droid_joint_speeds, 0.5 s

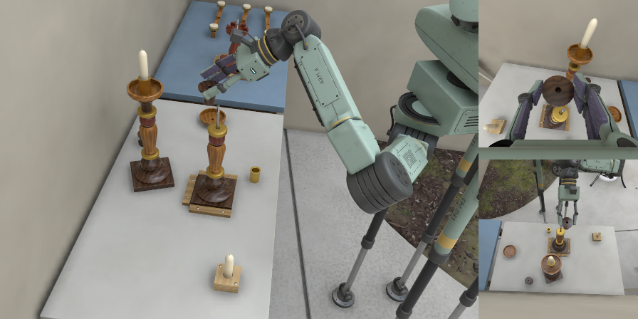R joints -50 106 53 119 101 86 -64, 729 -130 396, 74 -22 -64, -20 -97 9, 53. Torso joints 601. Camera 893 771 978, -20 -72 -66, -98 21 7

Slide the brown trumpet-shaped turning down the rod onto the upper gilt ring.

[0.01, 0.01, -0.01, 0.15, -0.01, 0.02, -0.15, 0.63, 0.000]
